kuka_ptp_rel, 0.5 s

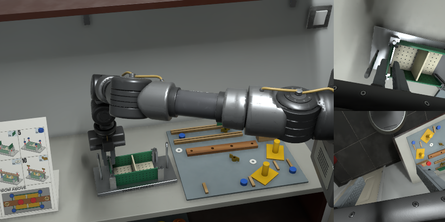R joints 155 6 -125 119 -34 46 -154, 382 -61 450, 0 0 -100, 0 100 0, 110. L joints 92 81 -121 66 -63 11 -87, 347 739 93, 1 0 -100, 25 -97 0, 14. Torso joints 843. Base. Camera -712 527 1066, 81 2 -59, 1 -100 -1

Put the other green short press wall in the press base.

R: PTP_REL {A1 -0.10, A2 -0.02, A3 -0.13, A4 -0.14, A5 -0.02, A6 0.02, A7 -0.18}
L: PTP_REL {A1 2.38, A2 -1.20, A3 4.55, A4 7.19, A5 -6.02, A6 -4.32, A7 15.38}
